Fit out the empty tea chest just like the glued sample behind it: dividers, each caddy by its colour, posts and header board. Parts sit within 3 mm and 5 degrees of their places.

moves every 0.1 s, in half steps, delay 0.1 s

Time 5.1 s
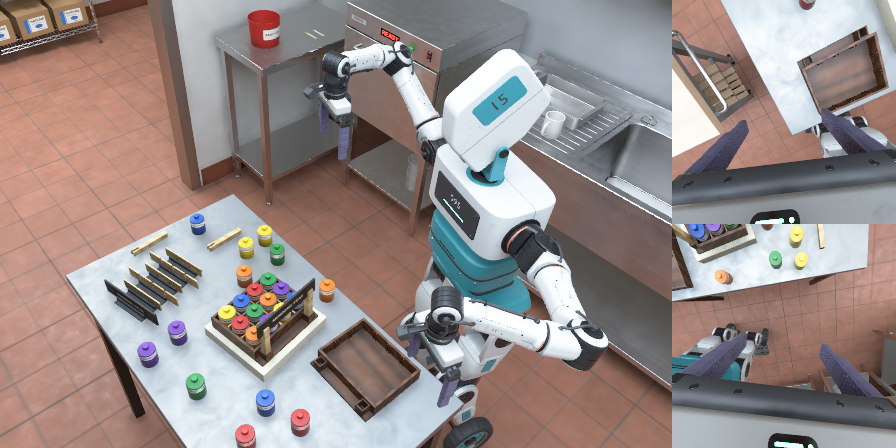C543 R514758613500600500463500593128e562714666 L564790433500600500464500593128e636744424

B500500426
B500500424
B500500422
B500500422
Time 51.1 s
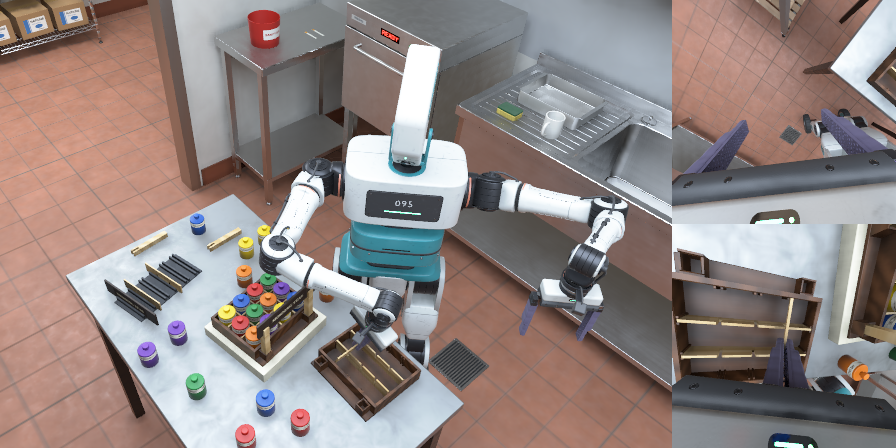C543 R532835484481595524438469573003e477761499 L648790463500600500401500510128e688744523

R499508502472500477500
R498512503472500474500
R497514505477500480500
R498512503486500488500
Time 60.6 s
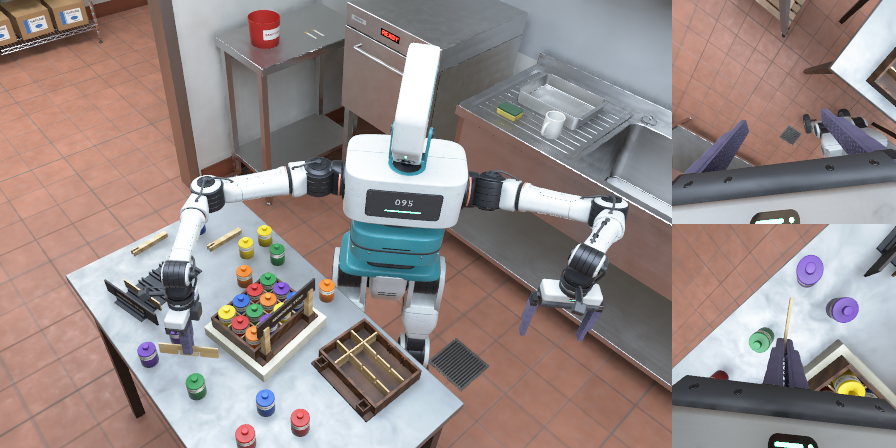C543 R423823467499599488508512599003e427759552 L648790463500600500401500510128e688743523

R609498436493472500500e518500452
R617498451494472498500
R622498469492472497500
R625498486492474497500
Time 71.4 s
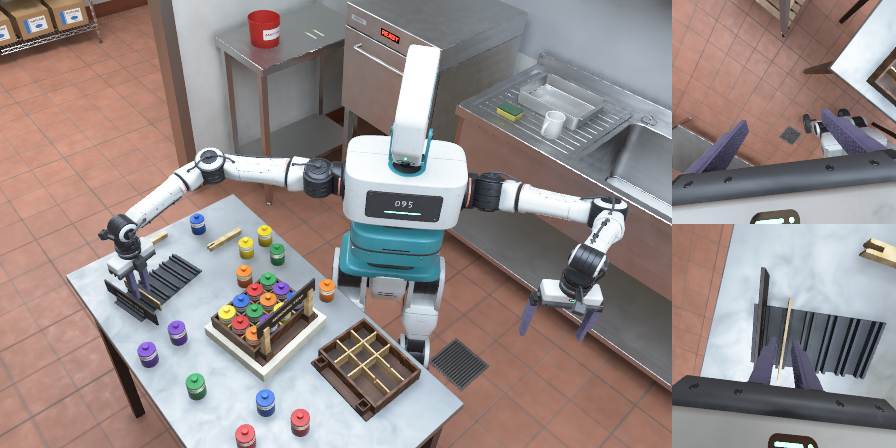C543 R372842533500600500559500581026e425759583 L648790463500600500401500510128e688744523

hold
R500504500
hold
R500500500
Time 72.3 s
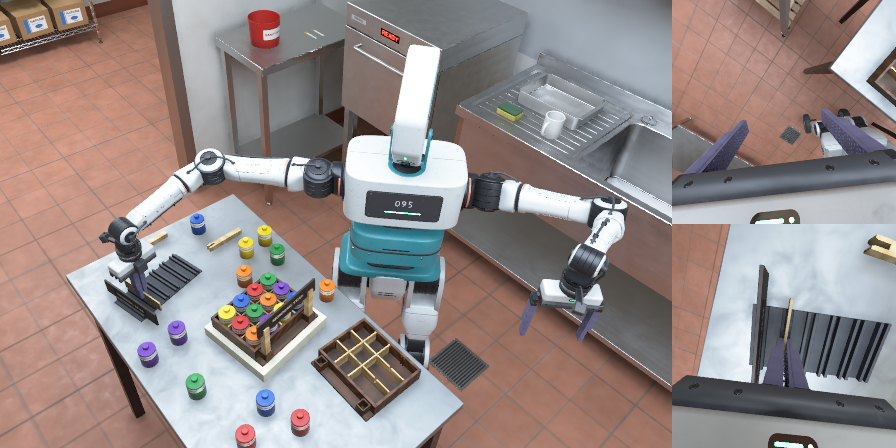C543 R372844532500600500559500581003e425759583 L648790463500600500401500510128e688744523

R503444499
R506428494500498500500
R517428478500494500500
R532440459500490500500
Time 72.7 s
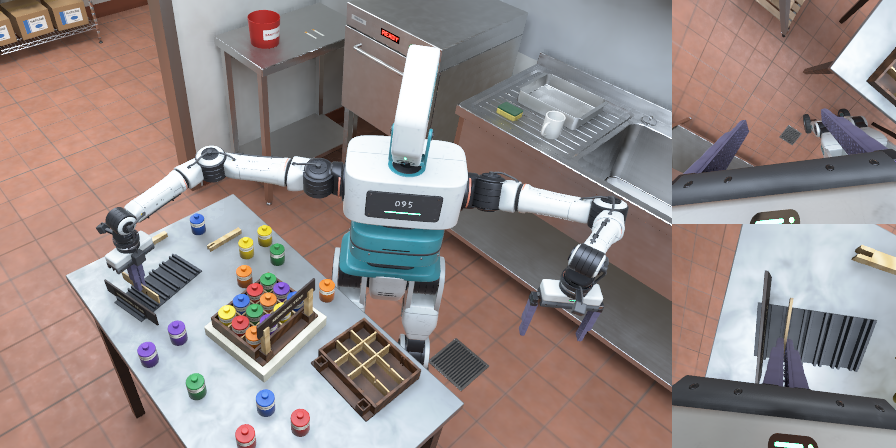C543 R372832532500600500558500581003e426758585 L648790463500600500401500510128e688744523

R551464435499486502500
R564486416496482502500
R573496407494480501500
R577498404494478501500
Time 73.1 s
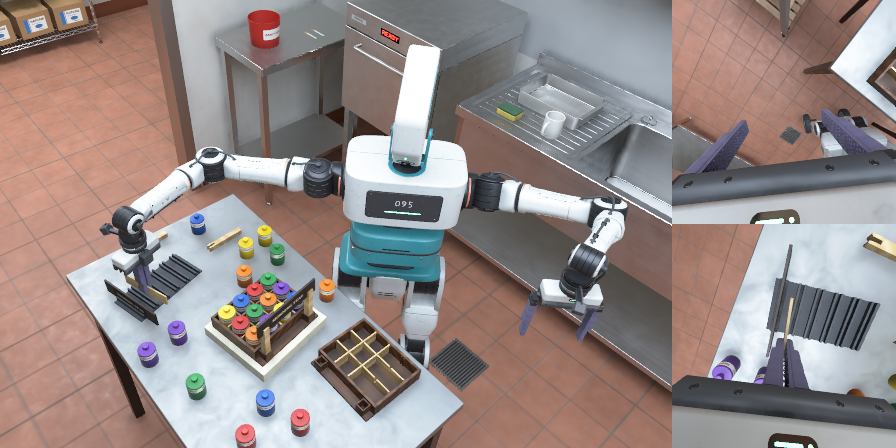C543 R383824519498600498550502587003e425758583 L648790463500600500401500510128e688744523

R578500403494478501500
R578500403494478501500
R578498403494478501500e501498441 Le498500499
R579498404494478501500e504494437
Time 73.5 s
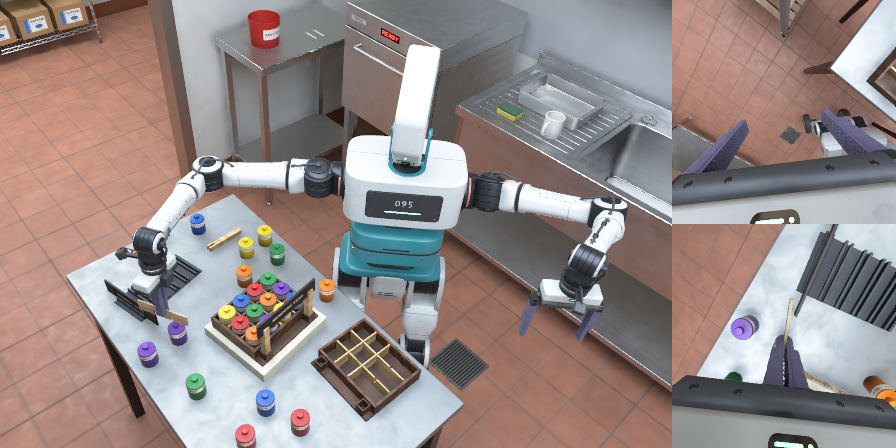C543 R399823498497600494535506594003e425760573 L648790463500600500401500510128e688744523

R584496405494478501500
R588502412494478501500
R592500417493476500500
R598498423493476500500
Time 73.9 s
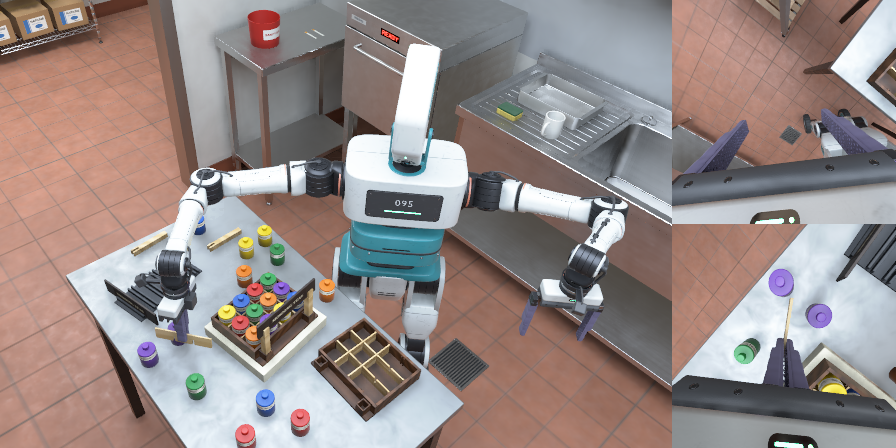C543 R417823477497600490519510598003e426759559 L648790463500600500401500510128e688744523

R604498432494476498500
R609498439494476498500e516496448
R614498449493474500500e516496451
R617498459493474500500e519498455
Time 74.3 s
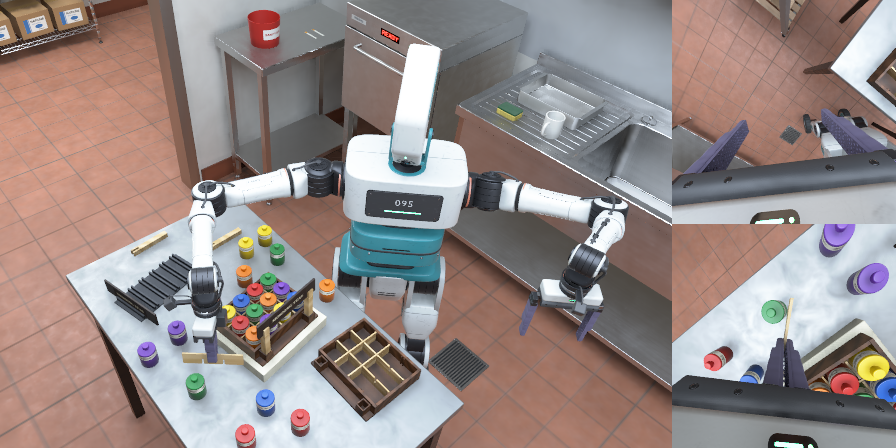C543 R440823462500599486500514599003e429759546 L648790463500600500401500510128e688744523

R619500470494474498500
R622498476494476498500
R623498489494476498500
R626498499495476497500
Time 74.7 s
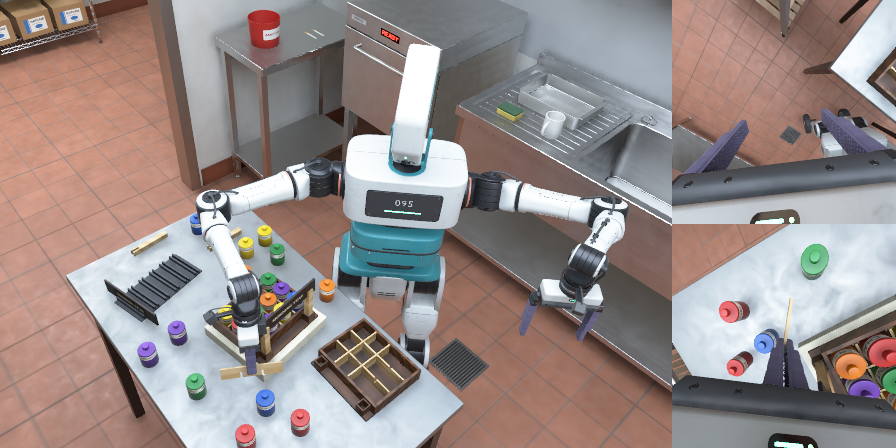C543 R466823455503598481482519596003e434759536 L648790463500600500401500510128e688744523

R625498507495476497500
R625498512495478497500e524494461
R623498518495478497500
R624498521495478497500
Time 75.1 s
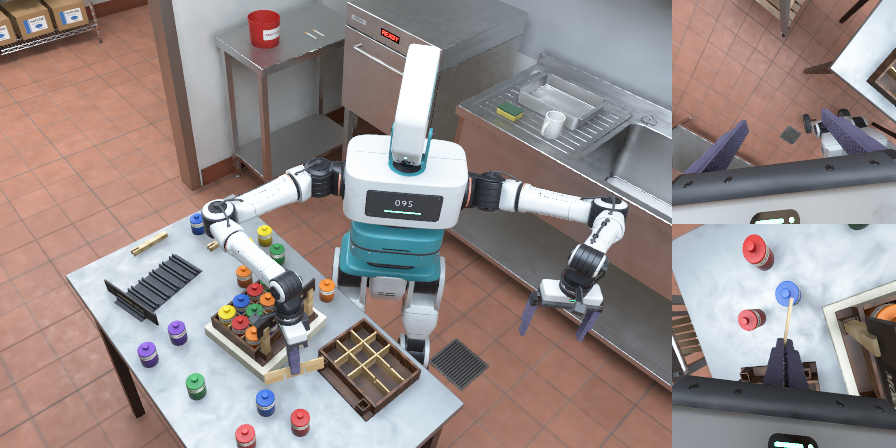C543 R493822456508597478465523591003e439759527 L648790463500600500401500510128e688744523

R624500521495478497500
R624500521495478497500
R622498520498478496500
R619498520498478496500
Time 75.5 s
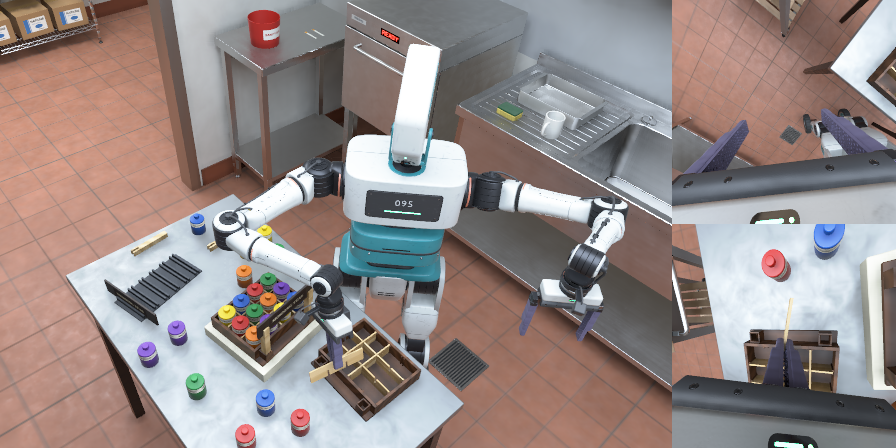C543 R520822460513596476451527583003e448760517 L648790463500600500401500510128e688744523

R606502518496482495500
R588508516495484497500
R560528511497488498500
R536544507
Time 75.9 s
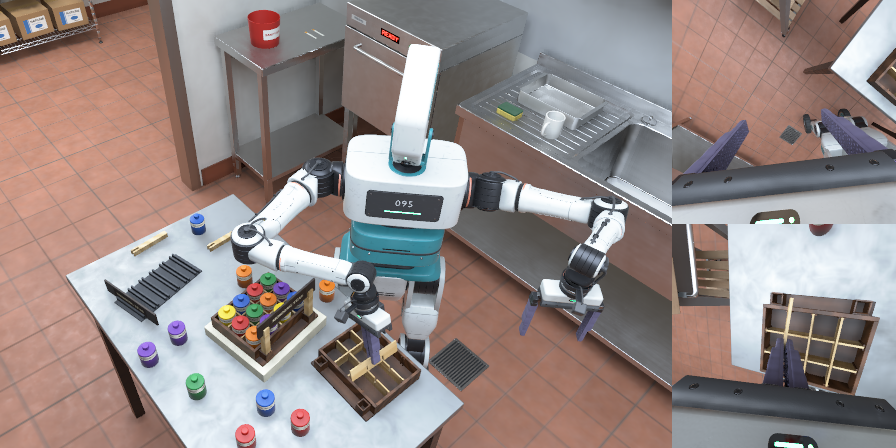C543 R543823464518595476441530575003e461761507 L648790463500600500401500510128e688744523

R515544503499498497500e507518497
R504534501e503508499
R500518500e499508502
Re500502500
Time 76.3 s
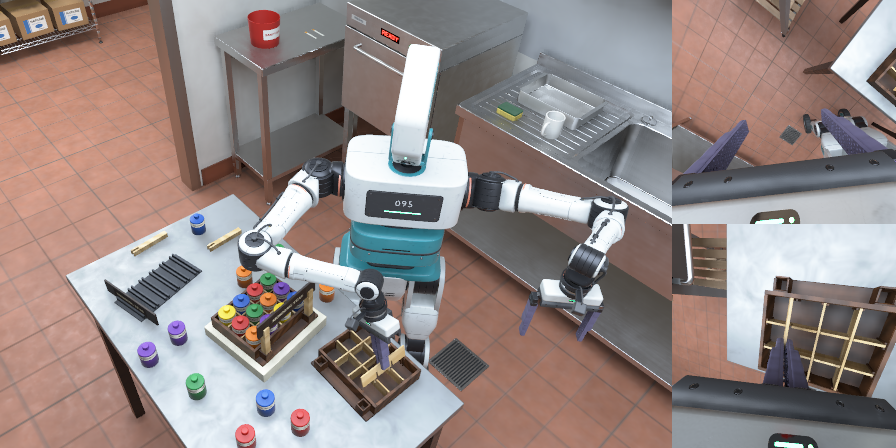C543 R548831465520595476439531573003e464765506 L648790463500600500401500510128e688744523

hold
hold
hold
R498500499
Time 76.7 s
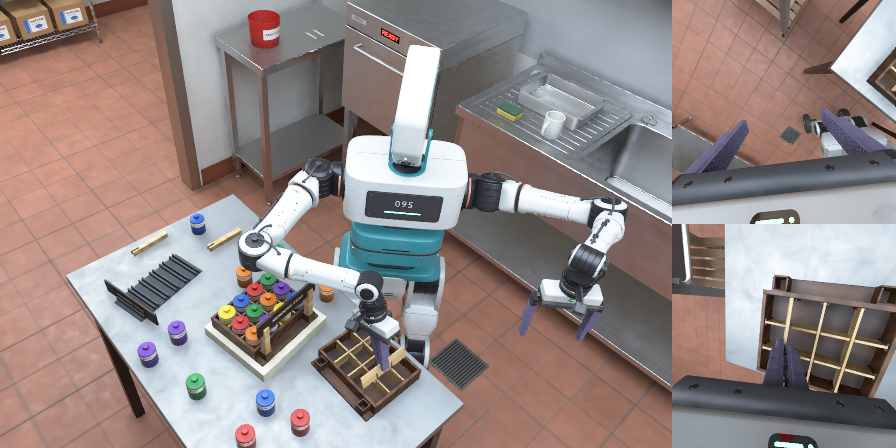C543 R548832465520595476439531573003e464765506 L648790463500600500401500510128e688744523

R498504499
R499508502502498501500
R499510502
R499512502
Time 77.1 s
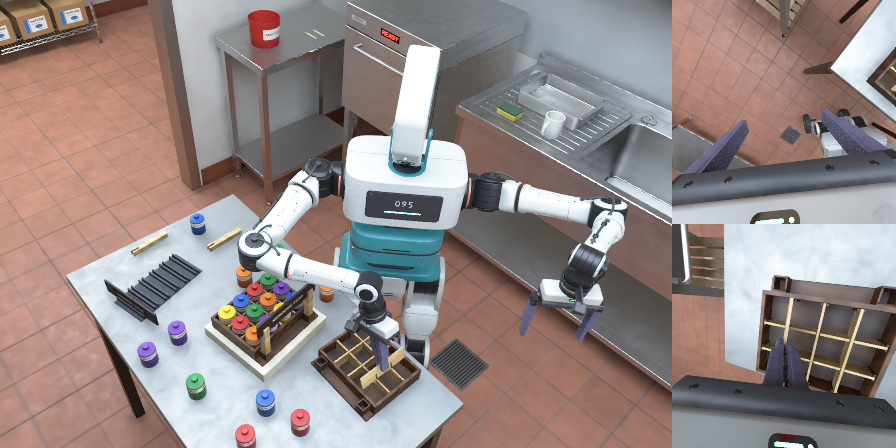C543 R548833465520595477438531572003e464765506 L648790463500600500401500510128e688744523

R500510500
R500508500
R499504502
R498504503
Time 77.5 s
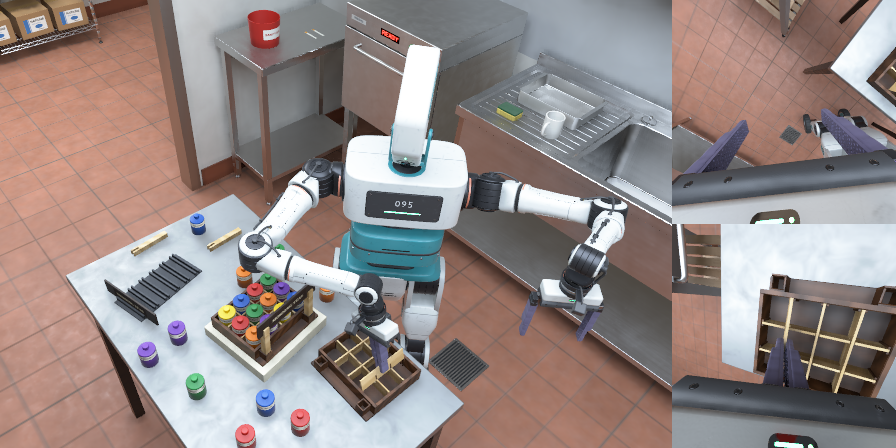C543 R548835465520595477438531572003e464766506 L648790463500600500401500510128e688744523

R498504503502500501500
R497504505505500503500
R499506502512500511500
R501510498523500520500
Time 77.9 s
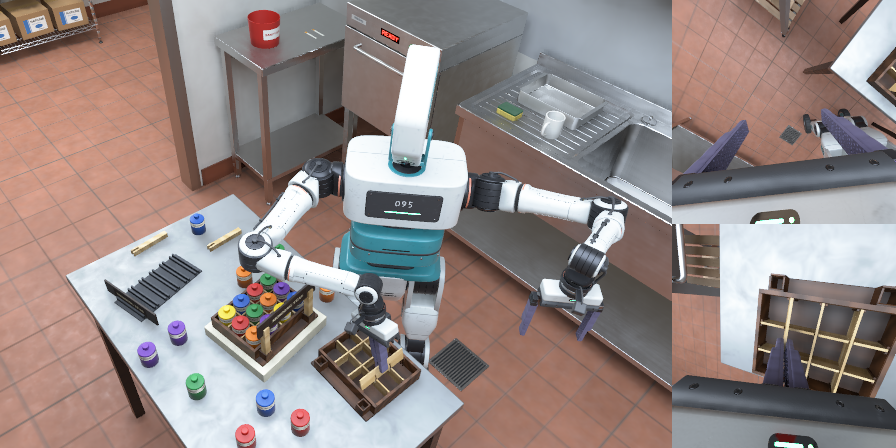C543 R548835466519596478438530573003e464766506 L648790463500600500401500510128e688744523

R502512497528500526500
R503512495528500523500
R503512495518500517500
R502512497507500507500
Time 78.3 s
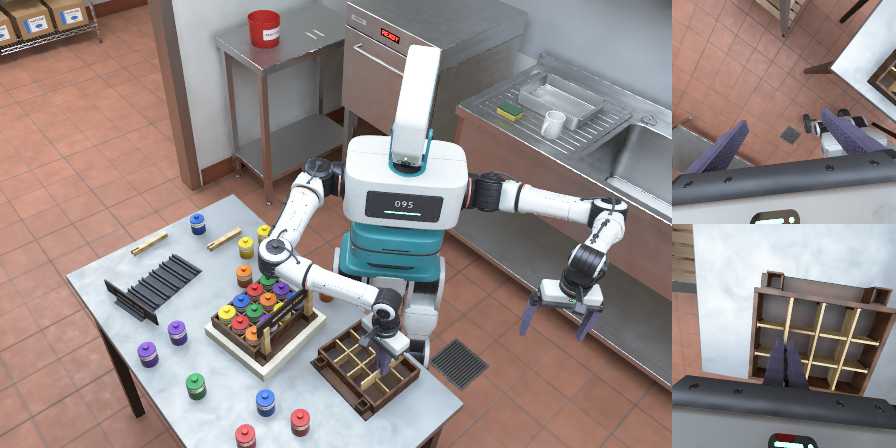C543 R548838465503600497435504576003e478764499 L648790463500600500401500510128e688744523

R501510498
hold
hold
hold
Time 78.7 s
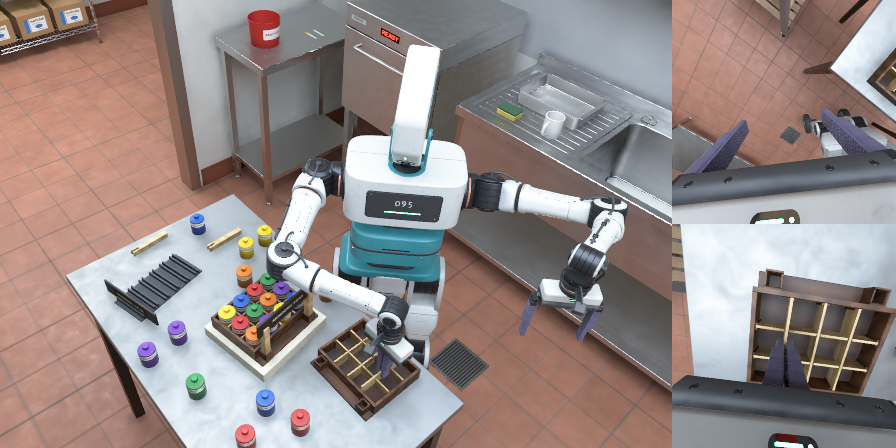C543 R548839465500600501435499576003e482765498 L648790463500600500401500510128e688744523

R500510500
R500518500
R500520500
R500514500500500500517
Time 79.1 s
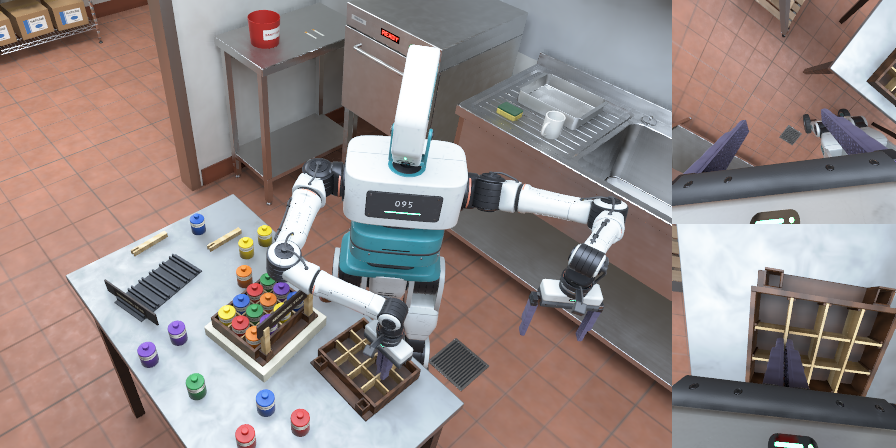C543 R548842465500600500435500576003e482766498 L648790463500600500401500510128e688744523

R500508500
hold
hold
hold
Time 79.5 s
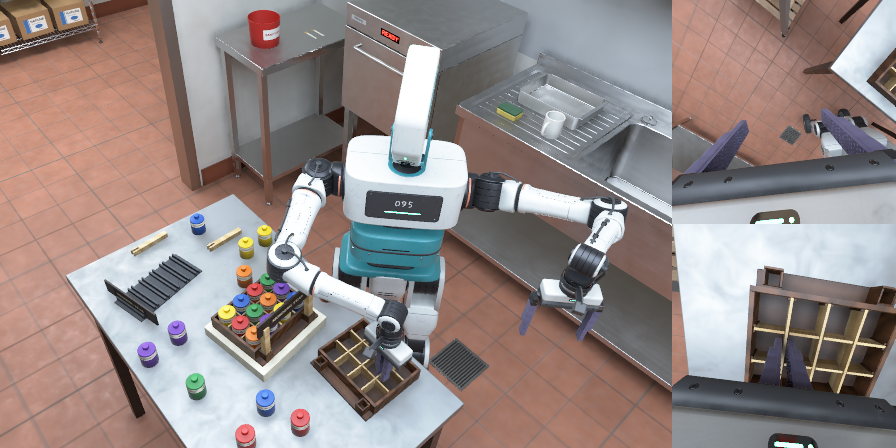C543 R548843465500600500435500576019e482767498 L648790463500600500401500510128e688744523

hold
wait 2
R500484500
R500464500500500500522
R498444499
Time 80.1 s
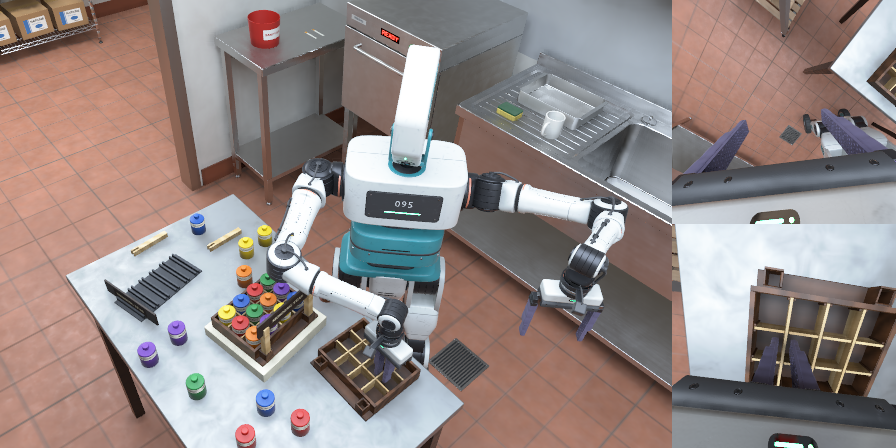C543 R548841465500600500435500576020e482766498 L648790463500600500401500510128e688744523

R495436497
R482446488
R464466475500498500500
R436478459500496500500
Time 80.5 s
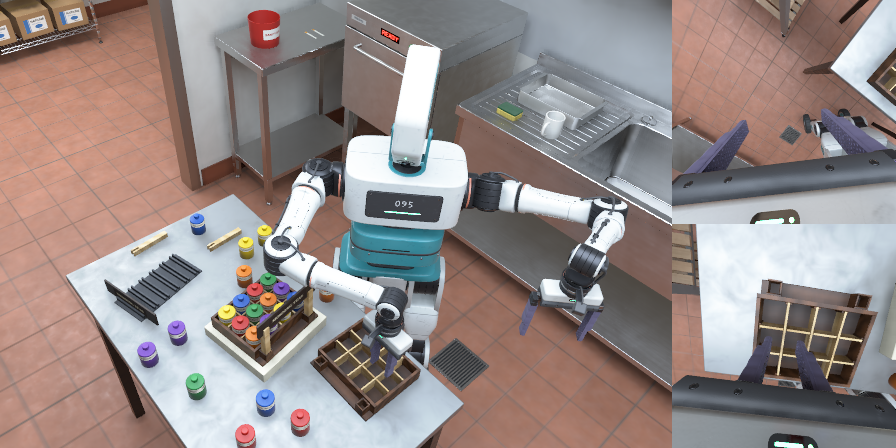C543 R546829463500600500435500576042e480760498 L648790463500600500401500510128e688744523

R416484446500496500500
R402486438500496500500
R395486434500494500500
R394484431500494500500
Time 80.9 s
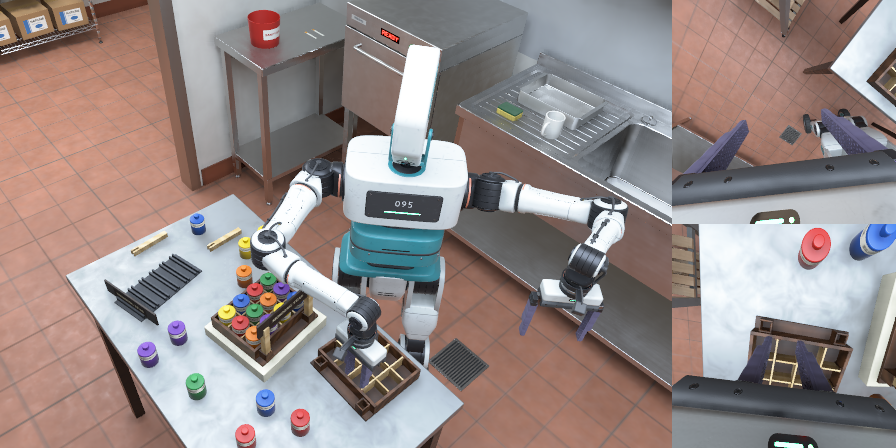C543 R527826451500600500432500574042e472759501 L648790463500600500401500510128e688744523

R394484431499496502500
R399484434499496502500
R408488440499494502500
R426504452
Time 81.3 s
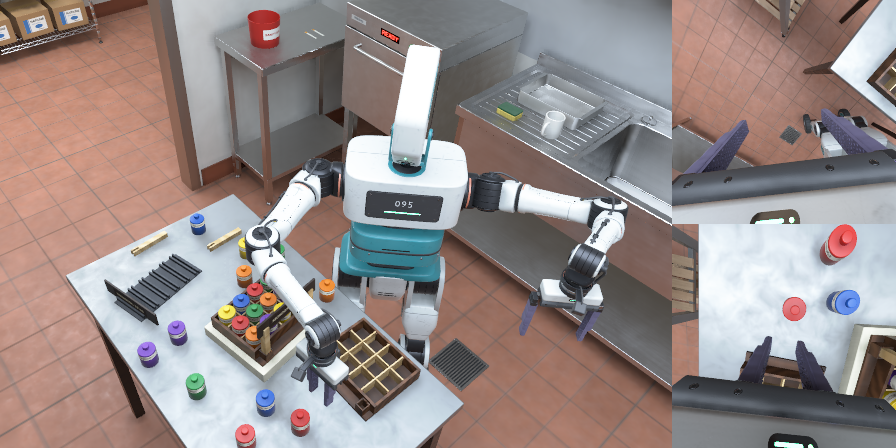C543 R504822437501600501430500571042e469757503 L648790463500600500401500510128e688744523

R448520467499498502500
R472532481
R490532491
R498520496
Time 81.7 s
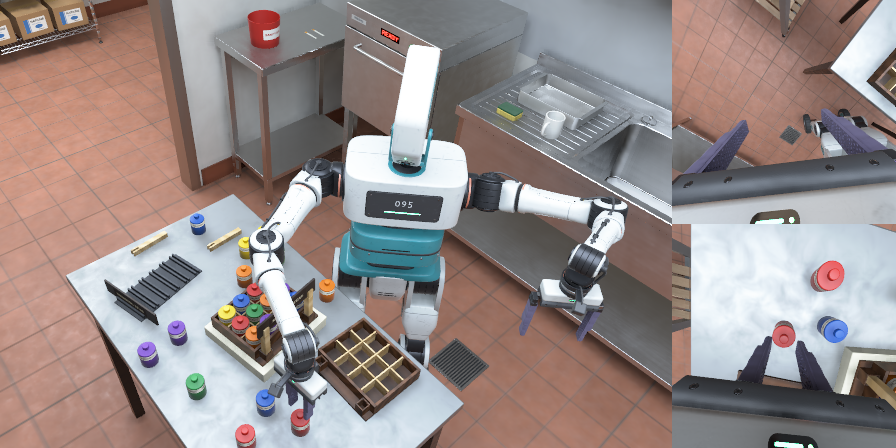C543 R494827430500600501428500570042e471759502 L648790463500600500401500510128e688744523

hold
hold
hold
R502512501
R502524501
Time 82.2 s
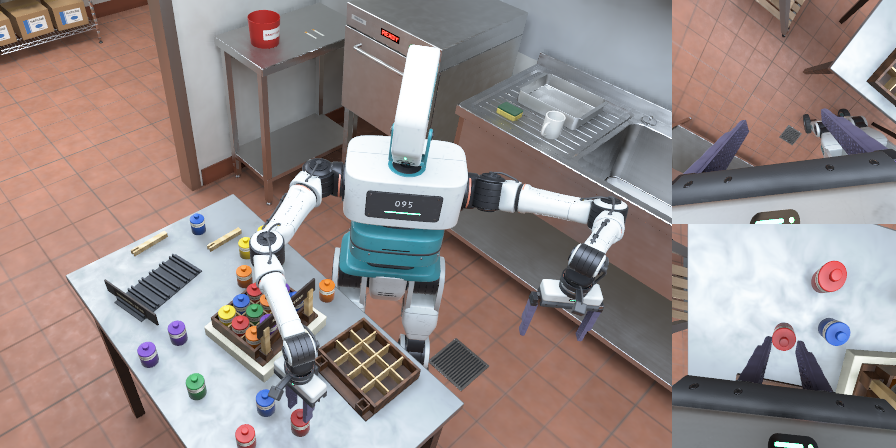C543 R494828430500600500428500570042e472760502 L648790463500600500401500510128e688744523

R501530503500498500500
R500526500498498499460
R500516500500500500460
R500504500500500500460
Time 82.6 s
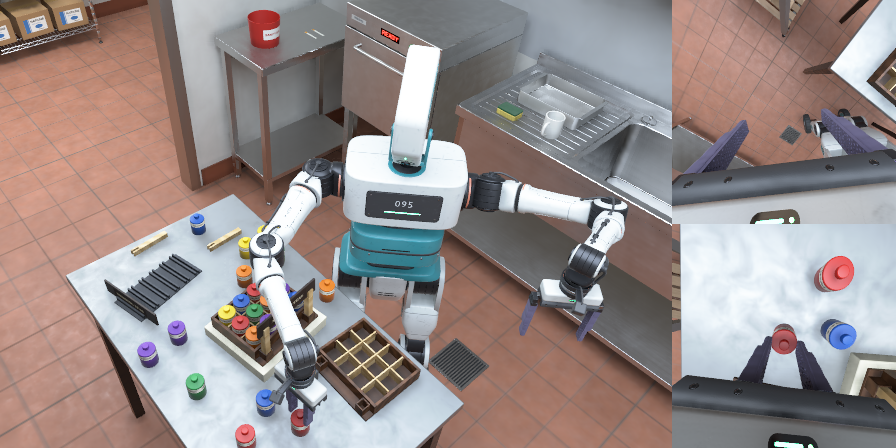C543 R494834430500600500428500569042e471763502 L648790463500600500401500510128e688744523

hold
R500500500500500500472
hold
hold
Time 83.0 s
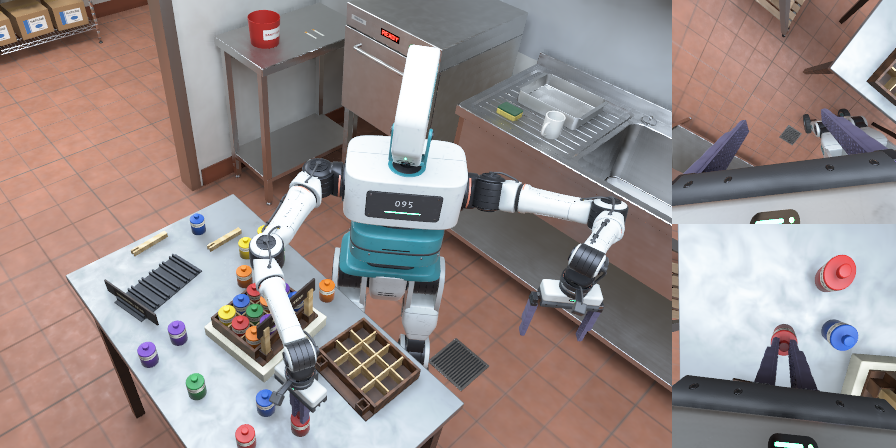C543 R494834430500600500428500569017e471763502 L648790463500600500401500510128e688744523

hold
R500484500
R502468501
R512452508
R523446520500502500500
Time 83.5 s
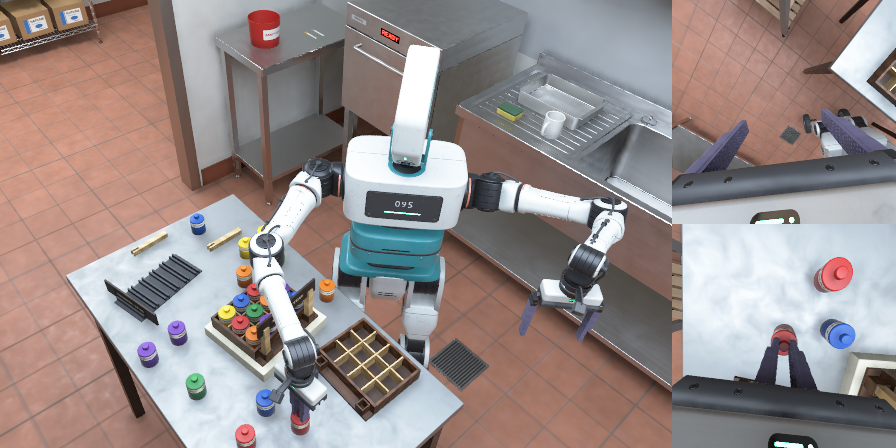C543 R495831430500600500428500569017e471761502 L648790463500600500401500510128e688744523

R545454537
R567470555500504500500
R583476566
R591478573501504498500
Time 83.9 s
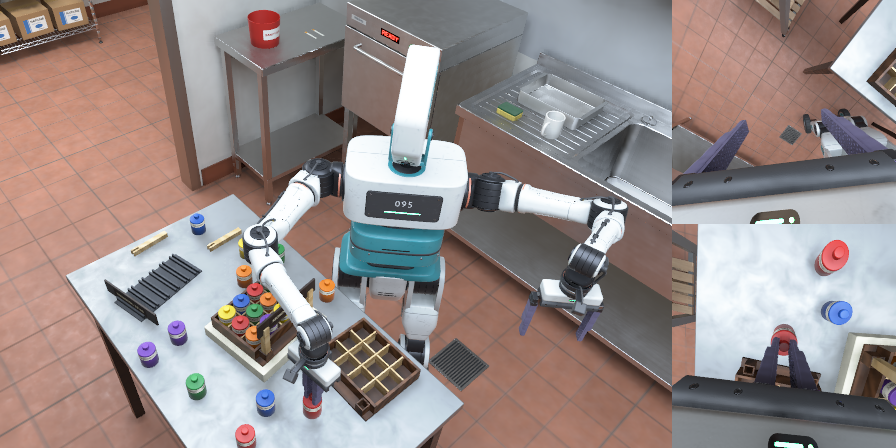C543 R504822438499600499429500571017e467757504 L648790463500600500401500510128e688744523

R594480575503504499500
R594480575503504499500
R596478577501504498500
R596478577501504498500e531482487
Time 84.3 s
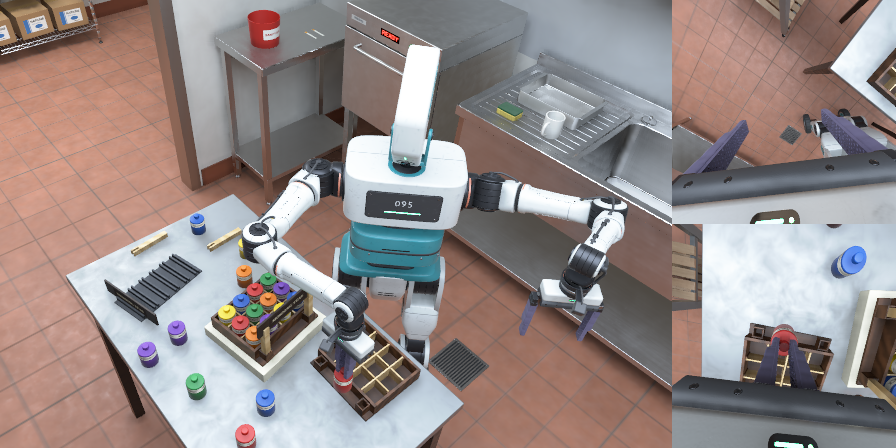C543 R524817454499600499431500573017e468755504 L648790463500600500401500510128e688744523

R592478574501506498500e540482484
R590480570e542484485
R578488563501504498500
R565498551
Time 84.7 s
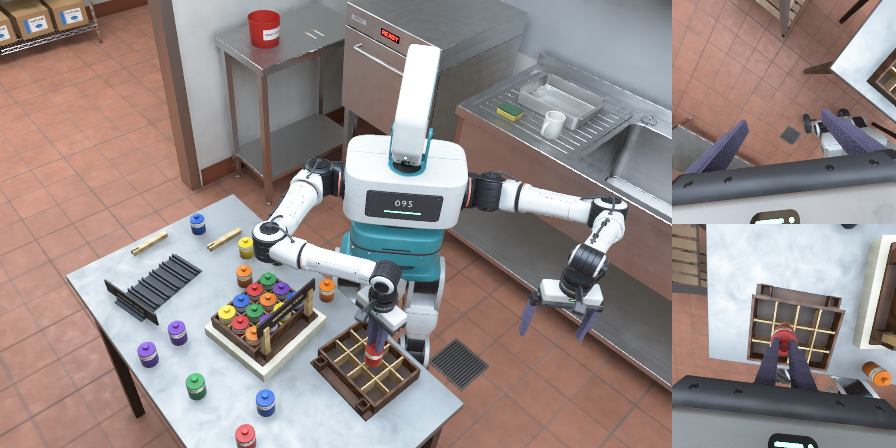C543 R544813470500600499434500575017e475751500 L648790463500600500401500510128e688744523

R544518535
R525538520
R510542509
R503534502
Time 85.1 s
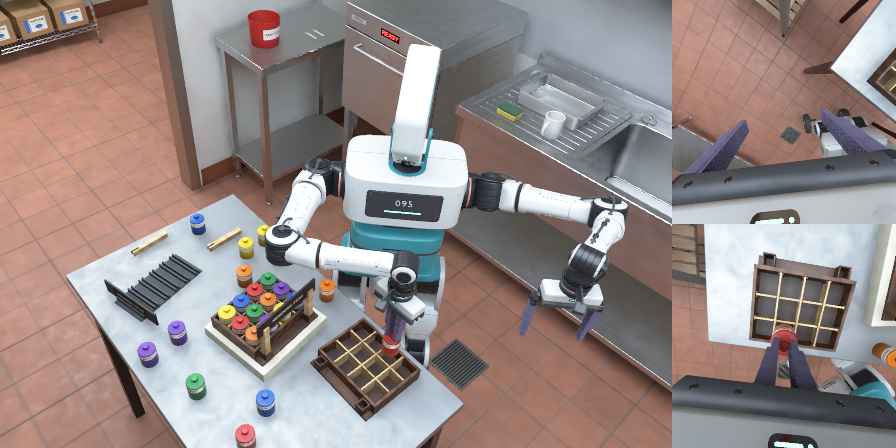C543 R554816478500600500435500576017e482753498 L648790463500600500401500510128e688744523

R500518500
hold
hold
R499504502500502500500
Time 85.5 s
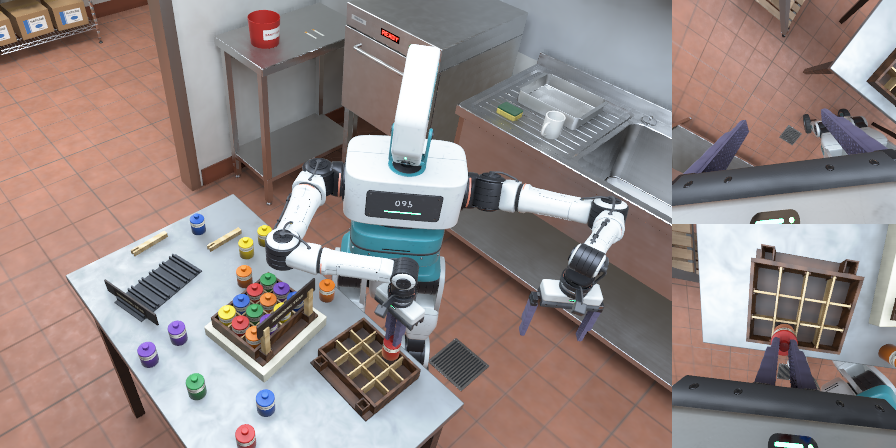C543 R555821479500600500435500576017e482755498 L648790463500600500401500510128e688744523

R499510502
R499514502
R500514500
R500516500
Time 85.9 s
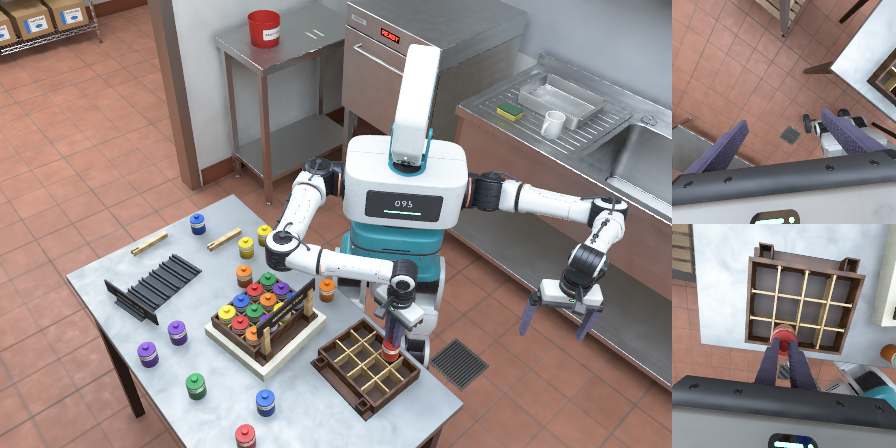C543 R554823479500600500435500576017e482756498 L648790463500600500401500510128e688744523

R500518500
R500518500
R500514500
R500508500
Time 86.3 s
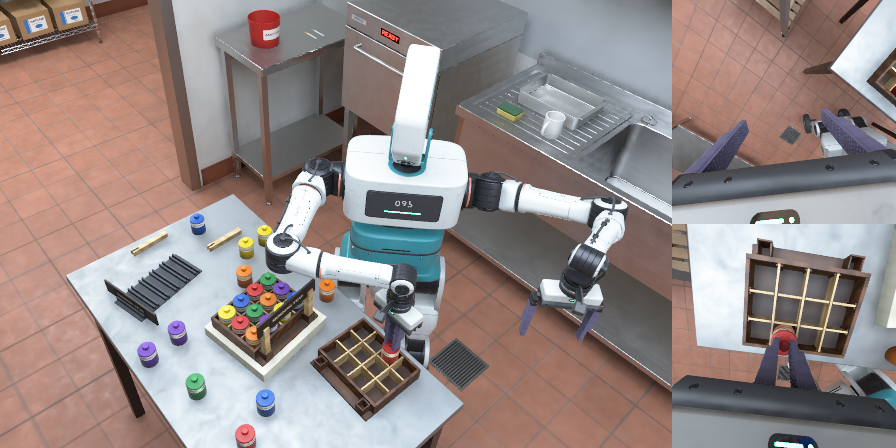C543 R554827479500600500435500576017e482758498 L648790463500600500401500510128e688744523

hold
hold
hold
R500512500
R500524500
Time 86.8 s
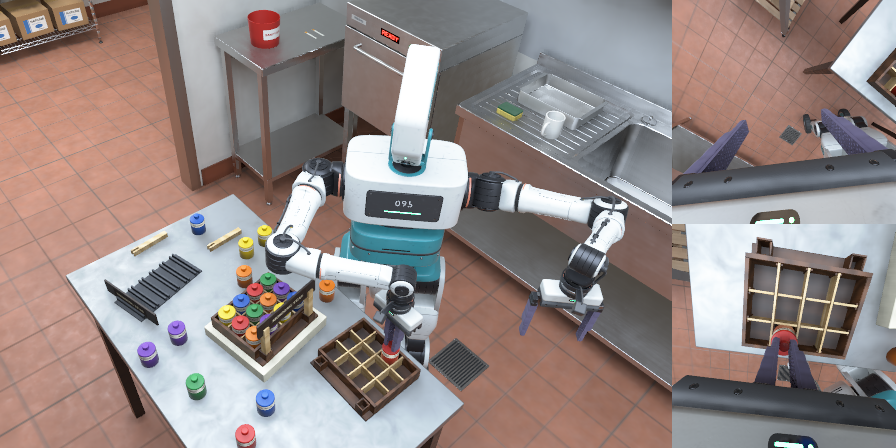C543 R554828479500600500435500576017e482758498 L648790463500600500401500510128e688744523

R500524500
R500518500500500500515
R500510500
hold
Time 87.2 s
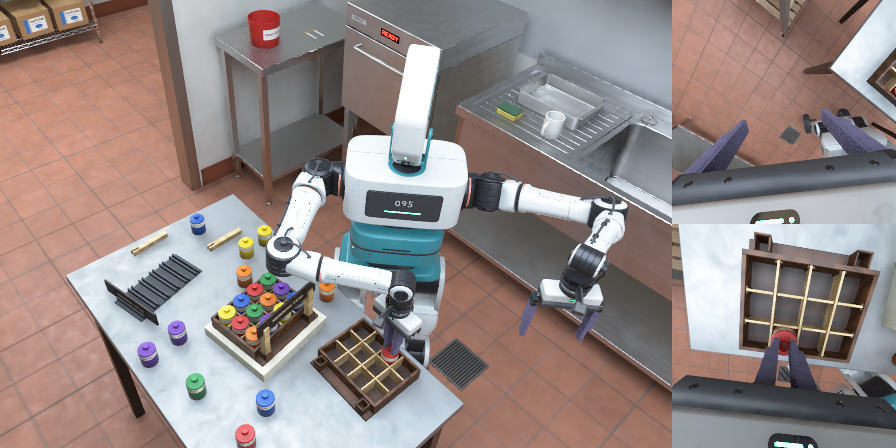C543 R554832479500600500435500576017e482761498 L648790463500600500401500510128e688744523

hold
hold
hold
R500484500
R500466500500500500510
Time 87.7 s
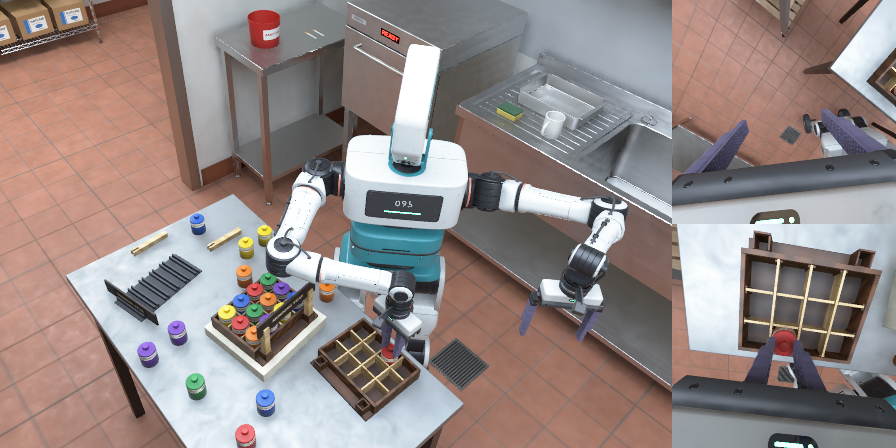C543 R554833479500600500435500576032e482761498 L648790463500600500401500510128e688744523

R498450499
R494444498
R478456490
R457476481502498501500
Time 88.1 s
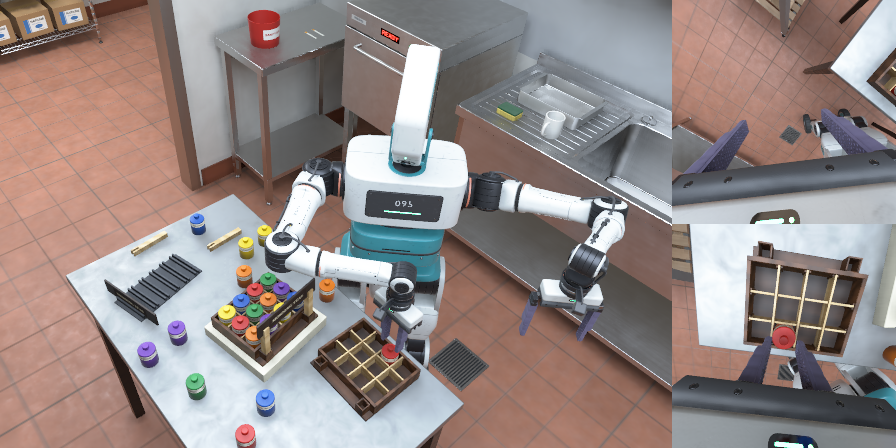C543 R554823479500600500436500576042e481756498 L648790463500600500401500510128e688744523

R432490471
R412498462500496500500
R397502457
R390502452500496500500
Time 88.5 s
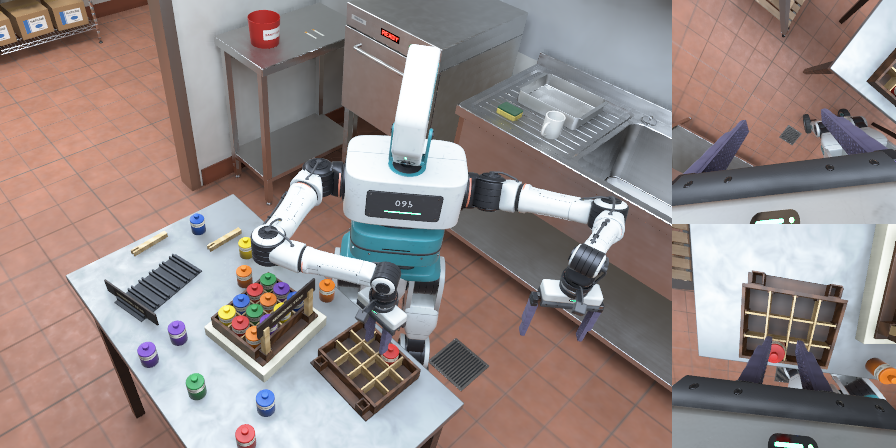C543 R540820473500600500434500575042e471755502 L648790463500600500401500510128e688744523

R387502450
R384502450499496502500
R384502450499496502500
R385502452501496503500
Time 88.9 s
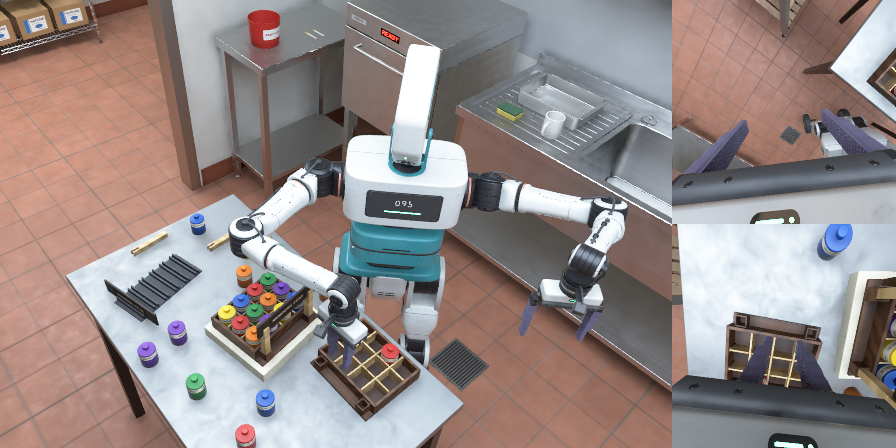C543 R516820462501600500432500573042e457756510 L648790463500600500401500510128e688744523

R385502452501496503500e472496524
R387502453499496502500e477496520
R392500453e485496514
R401504457500496500500 Le500500500
